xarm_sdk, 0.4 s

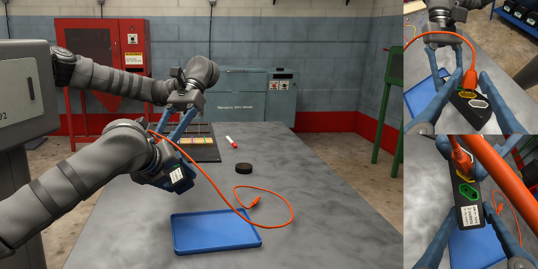R 535 41 118, 12 79 -61, 78 30 55, 49. L 479 72 198, -19 -76 -62, -92 35 -15, 34. Camera 795 -630 466, -27 91 -31, 96 29 0
right.set_servo_cartesian([534.7, 41.0, 117.9, 138.0, -35.5, 138.7])
right.set_gripper_position(336)
left.set_servo_cartesian([479.4, 72.4, 198.2, -166.6, -50.6, -121.2])
left.set_gripper_position(233)

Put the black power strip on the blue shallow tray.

right.set_servo_cartesian([534.6, 41.0, 118.4, 137.9, -35.6, 138.7])
right.set_gripper_position(269)
left.set_servo_cartesian([486.7, 85.2, 181.2, -166.7, -50.5, -121.1])
left.set_gripper_position(3)
